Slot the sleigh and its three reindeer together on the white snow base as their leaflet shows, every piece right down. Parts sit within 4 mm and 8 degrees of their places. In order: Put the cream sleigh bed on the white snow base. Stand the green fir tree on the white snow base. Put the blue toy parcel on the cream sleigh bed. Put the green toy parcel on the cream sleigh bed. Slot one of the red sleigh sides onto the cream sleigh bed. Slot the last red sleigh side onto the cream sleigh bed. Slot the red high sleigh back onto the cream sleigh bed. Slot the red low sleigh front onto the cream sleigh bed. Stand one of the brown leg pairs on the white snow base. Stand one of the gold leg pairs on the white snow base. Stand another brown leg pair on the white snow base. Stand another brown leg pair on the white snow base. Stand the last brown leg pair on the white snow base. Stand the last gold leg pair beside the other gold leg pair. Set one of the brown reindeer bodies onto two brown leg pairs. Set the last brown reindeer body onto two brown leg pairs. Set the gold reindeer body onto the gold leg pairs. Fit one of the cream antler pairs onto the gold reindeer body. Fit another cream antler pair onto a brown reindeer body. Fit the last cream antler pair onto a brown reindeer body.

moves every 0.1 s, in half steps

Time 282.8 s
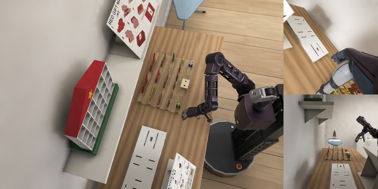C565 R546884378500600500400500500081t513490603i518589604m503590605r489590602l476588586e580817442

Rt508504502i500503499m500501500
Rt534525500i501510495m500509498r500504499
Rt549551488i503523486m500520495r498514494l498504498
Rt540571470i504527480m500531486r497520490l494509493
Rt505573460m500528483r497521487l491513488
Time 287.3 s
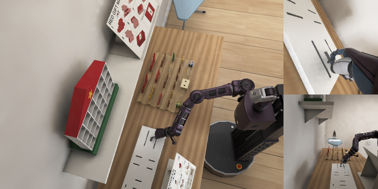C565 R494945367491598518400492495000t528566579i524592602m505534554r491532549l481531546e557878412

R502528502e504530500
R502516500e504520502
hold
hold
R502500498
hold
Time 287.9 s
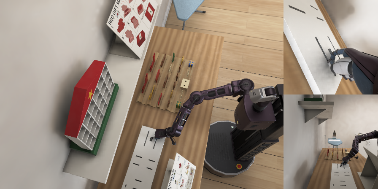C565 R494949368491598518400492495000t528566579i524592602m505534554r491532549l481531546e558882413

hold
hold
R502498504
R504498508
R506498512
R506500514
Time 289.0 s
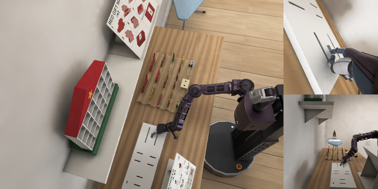C565 R497949379491598518401492493000t528566579i531597599m505534554r491532549l481531546e557880425

R523498588i491493504
R523498590i491492504
R523498588i491493503
R520500580i491492503
R518500568i491492503e514490552
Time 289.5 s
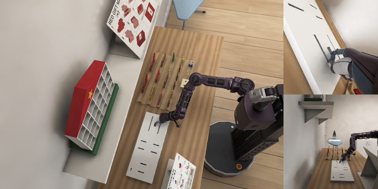C565 R502949399491598518401492493000t528566579i526593601m505534554r491532549l481531546e560877444

R514500550i491492503
R510500538
R506500524
hold
Ri494494502
hold
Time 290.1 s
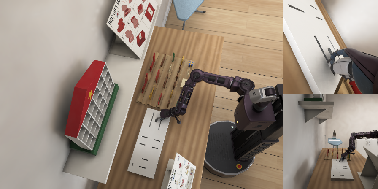C565 R504949404491598518401492493000t528566579i523592602m505534554r491532549l481531546e562876450

hold
R500502504
R496500502i495495501
R496488502i495495501
R500472504
R502460506i496498500
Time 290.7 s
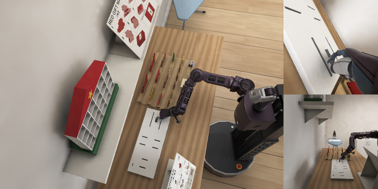C565 R503946405491598518400492494000t528566579i519587603m505534554r491532549l481531546e562875450

R502458502i499500500
R500472498i504504499
R500488496i505505499
hold
R502498498
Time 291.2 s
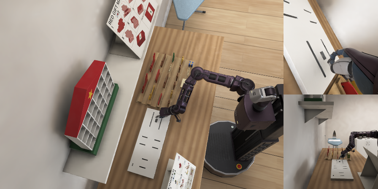C565 R503941405491598518400492495000t528566579i524592602m505534554r491532549l481531546e563871452

hold
Rt500498502m500499501
Rt499486514i499499501m500498511r500498504l501500501
Rt495464525i496498501m499508534r500497520l501497511
Rt491442523i495497502m499535547r498521548l500506535
Rt488444512i495498501m498555538r498552548l495535543
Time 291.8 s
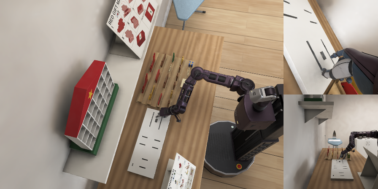C565 R503941405491598518400492495036t522523606i519591604m503551597r491536587l481529571e562871452

Rt489456500m499547517r498560529l494555528
Rl496547506
Rm500509499r500517498l498526495
Rl500511495
hold
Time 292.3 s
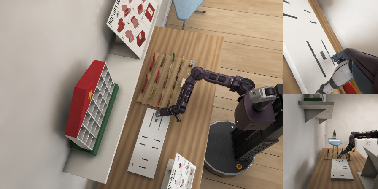C565 R503941405491598518400492495081t513490603i517588605m503589605r489590602l477587586e562871452

hold
R508478506t500504501i500495501m500495500r500495500l500497502
R516456518498502500500l500497502
R532444546496508498500t500506501i501497500m500495500
R548446570494512496500i501501499m500497500r500497500l500497502e544458576
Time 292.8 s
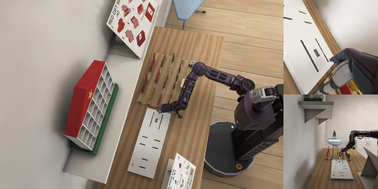C565 R507933411492598517400492498074t513495605i517580607m503584605r489585602l477585588e565867457

R563456592494516496500i500503498e559464590
R571468602492516496500i500506498e573478594
R573476608492518496500t500506501i500504499m500498500e587488596
R573480608490518496500t499500500i500504498m501500500e599494593
R575482608490518496500t500499500i500502499
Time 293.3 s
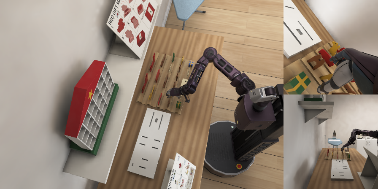C565 R525926438497600509401495513070t513499605i517581607m503582605r490583602l476583589e585862481

R575484608492518496500m500501500
R577492610492518496500
R575502608490516496500i500503498
R567522598492516498500i500503498
R556542582494514498500t500503500i500506498m500499500
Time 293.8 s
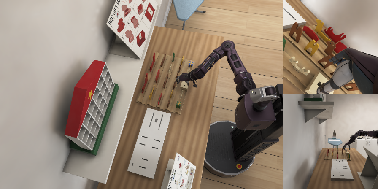C565 R543927465499600502404499528071t513497605i517579607m503582605r490583602l476583589e617868497

R536554550496508498500t500512501i500502499m500496500
R518554524498504498500t500520501i500497500m500494500
R506536508t500496499i501503498m500501500
Ri501505498
hold
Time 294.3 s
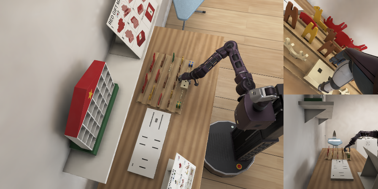C565 R547936470500600500405500531067t513500605i518578607m503581605r489583602l476583589e623871498

Ri500505498
Rt500498500i500504498
Ri500504498
Ri500504498
R498500498i500504498
Ri500503498
Ri500503498
R500498498i500503498
